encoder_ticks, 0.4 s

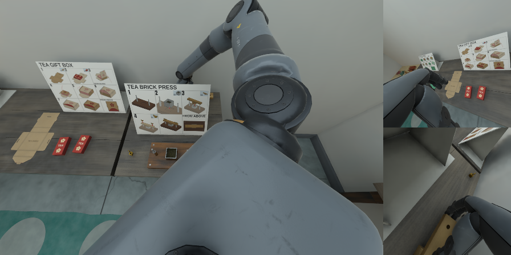R joints 75 70 -120 81 113 -24 -29, 538 -458 60, -22 -31 -93, 73 58 -36, 77, tips 17 1 124, 28 93 125, 6 94 125, -17 93 121. L joints 39 77 -5 126 74 -96 47, 526 286 510, 0 0 -100, -100 0 0, 96, tips 17 13 122, 29 -106 123, 6 -107 125, -18 -107 121. Torso joints 775. Base. Head -46 62. Camera 95 -46 711, 32 -34 -88, -72 -69 0
2903,2848,682,2969,3334,1776,1714,77,17,1,124,28,93,125,6,94,125,-17,93,121,2489,2921,1988,3481,2886,955,2578,96,17,13,122,29,-106,123,6,-107,125,-18,-107,121,775,0,0,2048,1521,2753

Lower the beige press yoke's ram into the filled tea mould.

2875,2944,688,3032,3325,1793,1657,76,17,0,124,27,93,125,6,93,125,-16,93,121,2489,2921,1988,3481,2885,955,2578,96,17,13,122,29,-106,123,6,-107,125,-18,-107,121,775,0,0,2048,1523,2752
